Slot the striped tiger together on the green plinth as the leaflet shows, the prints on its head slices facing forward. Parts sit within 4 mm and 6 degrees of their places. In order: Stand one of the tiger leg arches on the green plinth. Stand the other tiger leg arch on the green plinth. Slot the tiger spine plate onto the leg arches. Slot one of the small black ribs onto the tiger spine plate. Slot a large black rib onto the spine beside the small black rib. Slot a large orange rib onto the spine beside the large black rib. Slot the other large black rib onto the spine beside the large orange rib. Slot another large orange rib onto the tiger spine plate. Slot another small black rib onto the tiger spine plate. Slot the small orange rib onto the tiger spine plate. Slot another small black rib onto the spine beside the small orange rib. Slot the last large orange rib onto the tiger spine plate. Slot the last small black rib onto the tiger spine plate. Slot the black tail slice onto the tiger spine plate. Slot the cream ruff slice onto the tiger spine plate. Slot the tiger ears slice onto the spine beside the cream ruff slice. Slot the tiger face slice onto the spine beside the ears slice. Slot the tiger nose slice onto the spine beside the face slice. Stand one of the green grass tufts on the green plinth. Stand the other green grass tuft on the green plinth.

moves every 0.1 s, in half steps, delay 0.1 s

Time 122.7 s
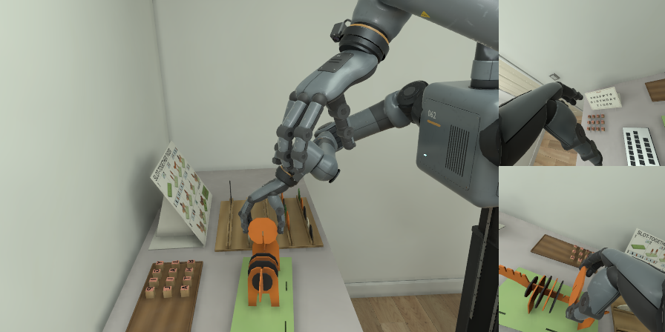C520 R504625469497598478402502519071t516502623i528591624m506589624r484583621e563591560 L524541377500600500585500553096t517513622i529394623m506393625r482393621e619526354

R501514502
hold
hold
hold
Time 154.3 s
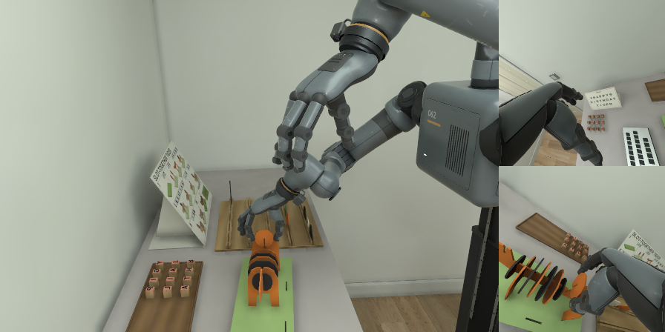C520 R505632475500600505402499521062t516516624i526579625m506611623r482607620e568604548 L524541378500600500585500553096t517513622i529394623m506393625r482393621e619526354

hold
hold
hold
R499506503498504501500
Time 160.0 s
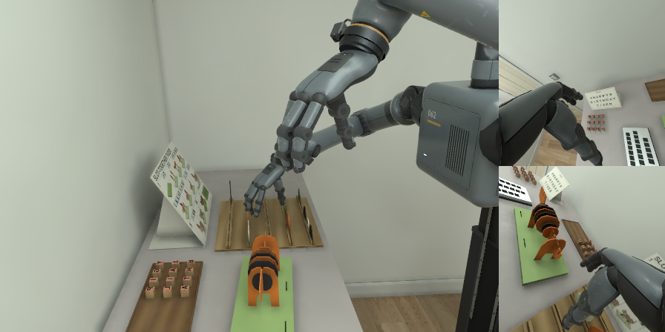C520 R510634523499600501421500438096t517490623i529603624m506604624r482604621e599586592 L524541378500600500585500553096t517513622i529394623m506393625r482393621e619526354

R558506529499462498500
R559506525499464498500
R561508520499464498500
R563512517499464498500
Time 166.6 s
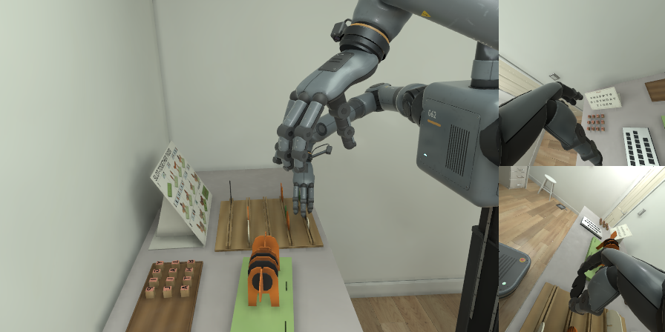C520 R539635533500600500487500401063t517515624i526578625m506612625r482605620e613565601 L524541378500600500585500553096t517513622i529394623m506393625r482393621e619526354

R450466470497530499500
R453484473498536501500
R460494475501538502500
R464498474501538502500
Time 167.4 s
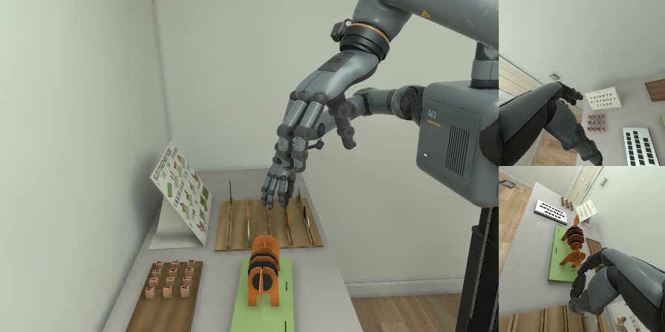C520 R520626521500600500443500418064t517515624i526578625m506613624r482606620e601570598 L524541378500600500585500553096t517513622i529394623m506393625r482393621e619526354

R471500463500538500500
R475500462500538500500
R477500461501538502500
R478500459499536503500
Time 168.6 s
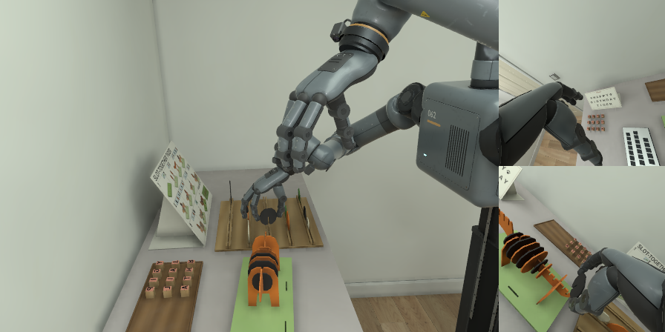C520 R507626494500600500401500490064t517515624i526578625m506613624r482606620e579598573 L524541378500600500585500553096t517513622i529394623m506393625r482393621e619526354

R491506454500536500500
R491512453500532500500
R492518456500526500500
R495522472500514500500
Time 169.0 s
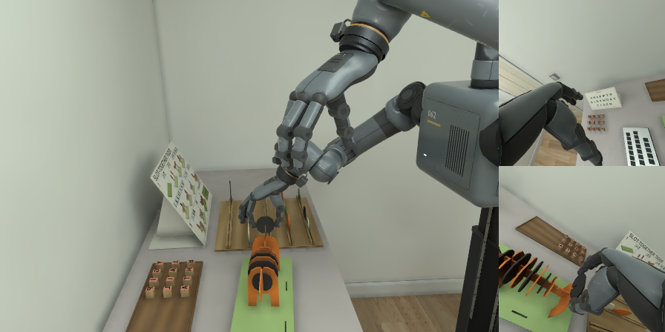C520 R505628484500600500401500517064t517515624i526578625m506613624r482606620e571603558 L524541377500600500585500553096t517513622i529394623m506393625r482393621e619526354

R499522490
R500514500
hold
hold
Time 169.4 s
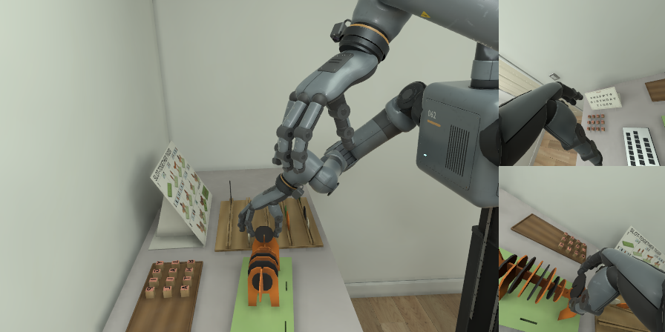C520 R504632480500600500403500523064t517515624i526578625m506613624r482606620e570605553 L524541377500600500585500553096t517513622i529394623m506393625r482393621e619526354

hold
hold
R503506501
R503512501e499498504
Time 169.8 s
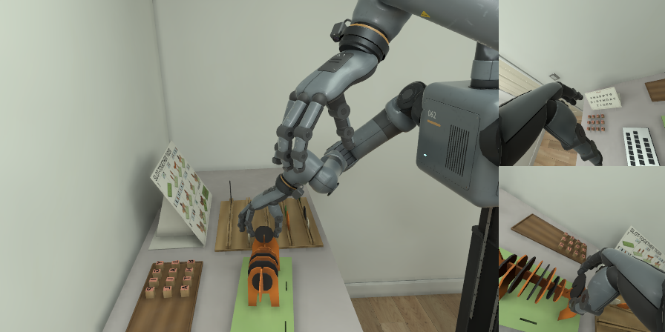C520 R504632480500600500403500523064t517515624i526578625m506613624r482606620e570605553 L524541377500600500585500553096t517513622i529394623m506393625r482393621e619526354

R501518502
R500520500
R500522500
R500522500
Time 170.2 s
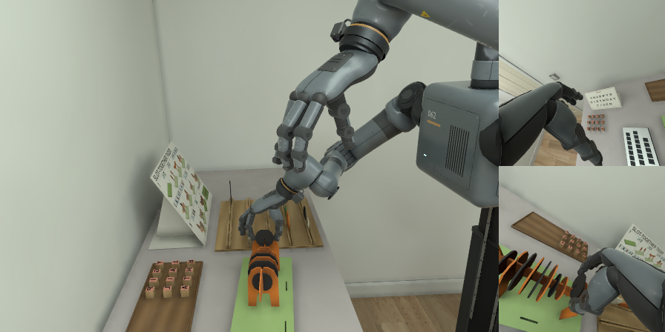C520 R505635480500600500403500522064t517515624i526578625m506613624r482606620e571605554 L524541378500600500585500553096t517513622i529394623m506393625r482393621e619526354

R500520500
R500520500
R500520500
R501522502
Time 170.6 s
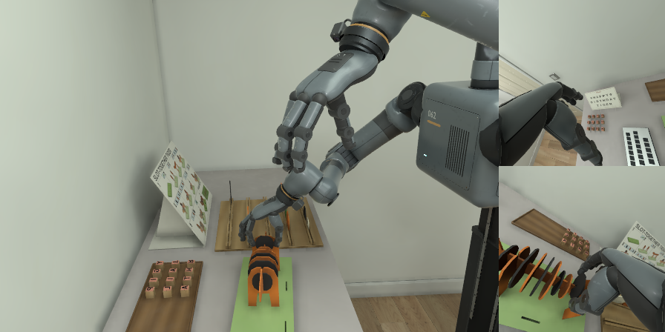C520 R505640480500600500403500523064t517515624i526578625m506613624r482606620e572606554 L524541377500600500585500553096t517513622i529394623m506393625r482393621e619526354

R501522502
R500520500
R500512500
R500506500
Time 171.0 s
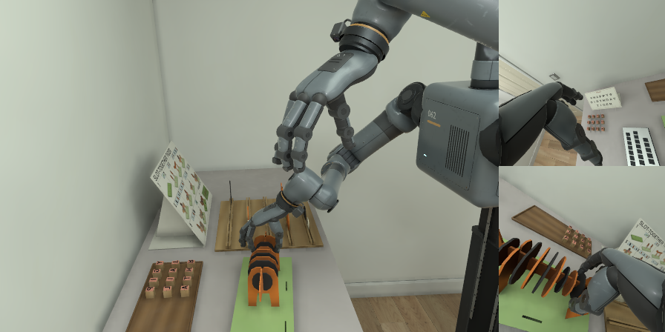C520 R505645480500600500403500522064t517515624i526578625m506613624r482606620e573607554 L524541377500600500585500553096t517513622i529394623m506393625r482393621e619526354

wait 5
Rt500501500i500499500m500501500r500502500
Rt500501500i500500501m500499500r500499500
Rt500499500i500501500m500499500r500501500
Rt500498500i500502500r500501500
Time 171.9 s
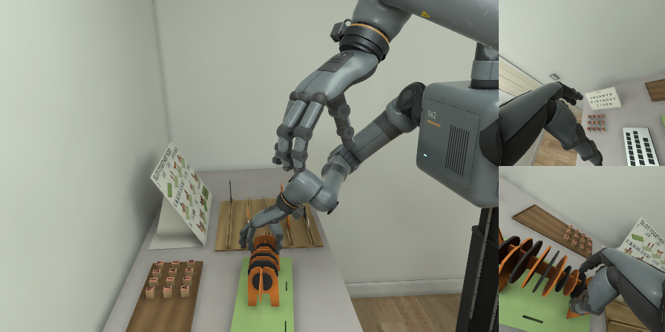C520 R505645480500600500403500522064t517515624i526579626m506613624r482606620e574608554 L524541377500600500585500553096t517513622i529394623m506393625r482393621e619526354

Rt500497500i500502499m500501500r500503500
Rt500497500i500503500r500503500
Rt500486500i501512500m500498500r500500501
Rt500486500i501515500m500496500
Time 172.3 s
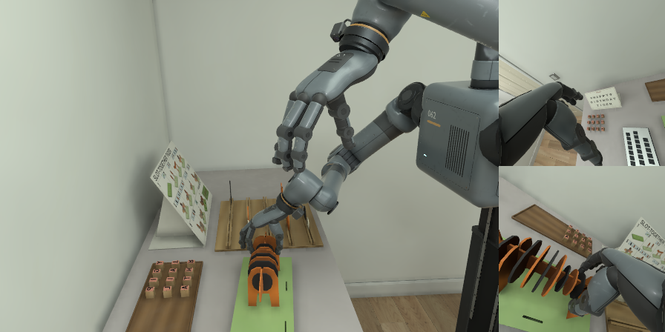C520 R505646480500600500403500522069t517512624i527582625m506613624r482610620e574608554 L524541377500600500585500553096t517513622i529394623m506393625r482393621e619526354

Rm500495500r500498501
Rr500498501
Rt500498500r500497500
Rr500496500
R500492500r500496500
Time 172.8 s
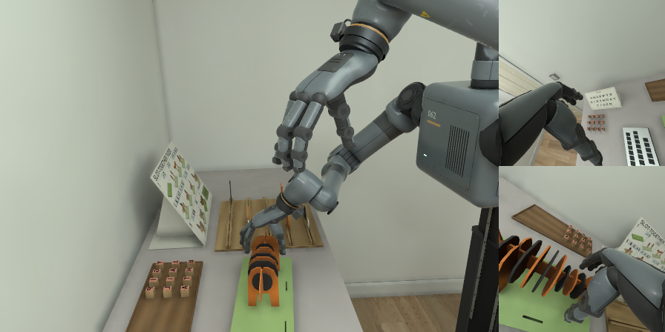C520 R505645480500600500403500522087t517498624i528596625m506608624r482606621e574608554 L524541377500600500585500553096t517513622i529394623m506393625r482393621e619526354

R500480500m500498501r500496500
R500460500m500496501r500496500
R500442500m500496501r500496500e484482501
R500442513500502500500m500496500r500496500
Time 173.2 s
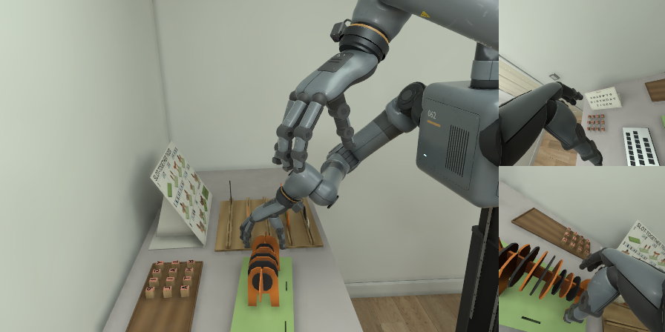C520 R504639480499600500403499522086t517498624i528596625m506605625r483601621e573607554 L524541378500600500585500553096t517513622i529394623m506393625r482393621e619526354

R495458537500508500500m500496500r500496500
R492478559497518503500m500495500
R491490568496528506500m500495500
R492498572494534506500m500496500
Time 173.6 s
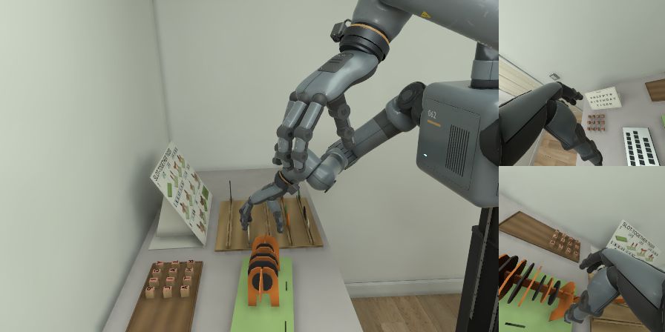C520 R503632489498600499405498532083t517498624i528596625m506600625r483597621e573604558 L524541377500600500585500553096t517513622i529394623m506393625r482393621e619526354

R492500572494538508500e523504526
R491502570494538508500
R491504570494536506500
R492506572494536506500
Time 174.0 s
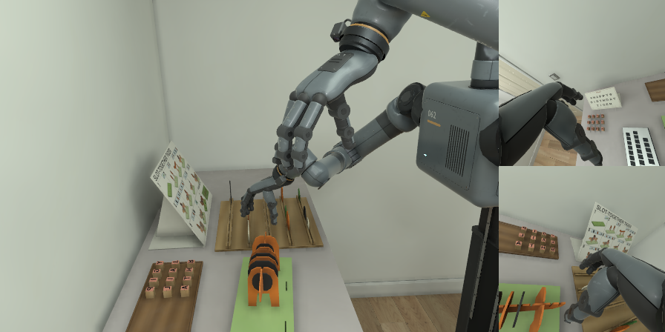C520 R501632505491600495418496557082t517498624i528596625m506597625r483596621e578606564 L524541377500600500585500553096t517513622i529394623m506393625r482393621e619526354

R489504571494538508500
R489504571494538508500e518502515
R491504570494536506500
R491504570494536506500
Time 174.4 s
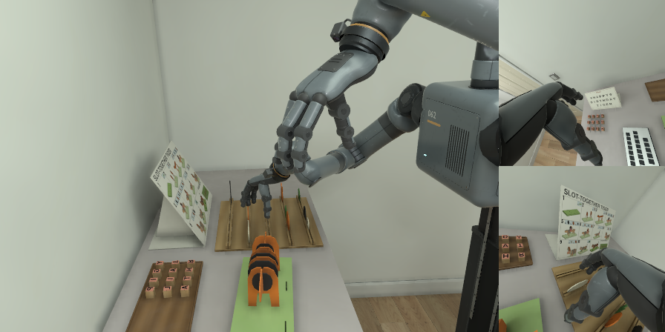C520 R499633520484599493437495578082t517498624i528596625m506597625r483596621e583607567 L524541378500600500585500553096t517513622i529394623m506393625r482393621e619526354

R491504570496536508500
R491504570496536508500
R491502570494536508500
R491504570494538506500e508500506
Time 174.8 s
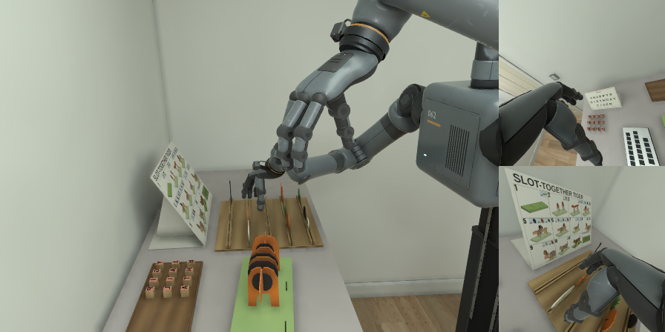C520 R496633536477597494461497592082t517498624i528596625m506597625r483596621e587608569 L524541378500600500585500553096t517513622i529394623m506393625r482393621e619526354

R491506568494538506500
R491510568494536508500
R493516568494536508500
R493528563494536506500
